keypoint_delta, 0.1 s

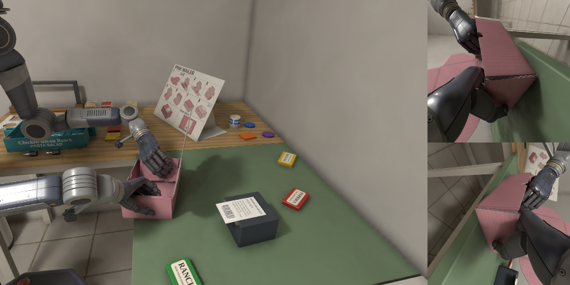R -153 523 586, 69 72 5, -12 6 99, 3, tips 15 38 122, 19 57 125, 4 56 125, -12 55 121, -27 55 109. L -145 516 785, 71 71 0, -5 5 100, 36, tips 15 -23 124, 21 -78 125, 3 -70 125, -12 -70 122, -28 -71 109. Base. Camera 554, 2 45 89, 100 -4 0

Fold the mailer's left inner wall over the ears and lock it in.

R497517497503496504504496495t505529485i501483492m501490495r500497499l501499500 L501507495500496507500505523t500495500i500504500m501504500r500502500l500502500 B500500500
